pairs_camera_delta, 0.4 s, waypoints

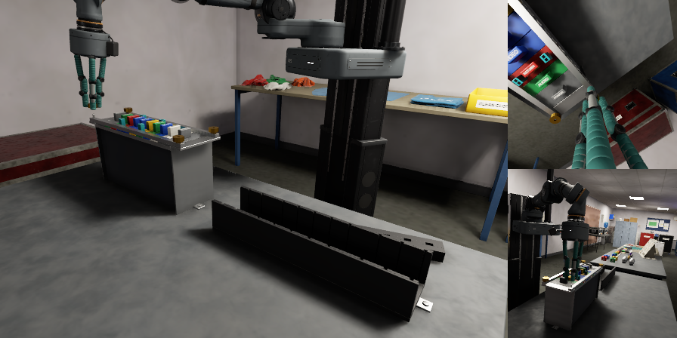R -474 -193 953, -15 92 37, -52 24 -82, 24. Base. Camera 408, 2 -93 -36

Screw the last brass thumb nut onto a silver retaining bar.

position x=-2 y=+22 z=+8 rotation rx=-0.1 ry=+0.3 rz=+0.4 grip=-24 | base forward=+0 left=+0 turn_left=+0.0
